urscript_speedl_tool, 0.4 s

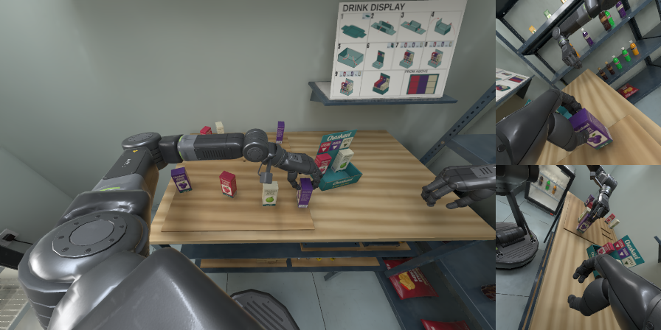R 533 409 254, 1 100 0, -94 1 34, 31, tips 15 24 124, 24 70 126, 7 70 126, -10 40 66, -22 39 60. L 180 425 333, 34 94 -2, -94 34 5, 29, tips 15 -23 124, 24 -67 125, 7 -67 126, -10 -42 57, -22 -42 51. Base. Head 35 43. Camera 543, -1 70 71, 100 2 0

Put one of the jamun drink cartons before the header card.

speedl(in_tool([0.000, 0.000, 0.000, 0.00, 0.00, 0.00]), a=5) # right
rq_move(173) # right
set_thumb([0.000, 0.000, 0.000]) # right
set_index([0.000, 0.000, 0.000]) # right
set_middle([0.000, 0.000, 0.000]) # right
set_ring([0.000, 0.000, 0.000]) # right
set_little([0.000, 0.000, 0.000]) # right
speedl(in_tool([-0.031, -0.101, -0.052, 0.06, -0.45, -0.90]), a=5) # left
rq_move(217) # left
set_thumb([0.000, 0.000, 0.000]) # left
set_index([0.000, 0.000, 0.000]) # left
set_middle([0.000, 0.000, 0.000]) # left
set_ring([-0.002, -0.002, -0.001]) # left
set_little([0.000, 0.000, 0.000]) # left
set_base([0.000, 0.000, 0.000])
set_head([0.00, 0.00])
